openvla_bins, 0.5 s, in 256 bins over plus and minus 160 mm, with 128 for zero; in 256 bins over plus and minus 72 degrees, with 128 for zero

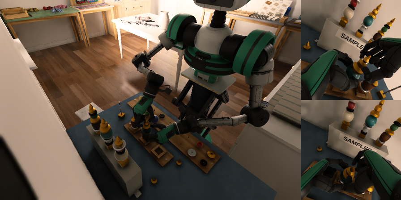R -21 118 730, 14 87 47, -77 39 -50, 20, tips 17 22 106, 17 72 108, 6 44 74, -10 40 66, -21 39 60. L -18 149 754, -82 -5 56, 49 -58 65, 38, tips 15 -16 125, 23 -69 125, 7 -69 125, -10 -43 56, -22 -42 51. Base. Camera 702, 1 -76 -66

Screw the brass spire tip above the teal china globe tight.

129 127 129 128 92 97 55 128 128 128 128 128 128 128 128 128 128 128 128 128 128 128 128 128 128 128 128 128 62 128 128 128 128 128 128 128 128 128 128 128 128 128 128 128 128 128 128
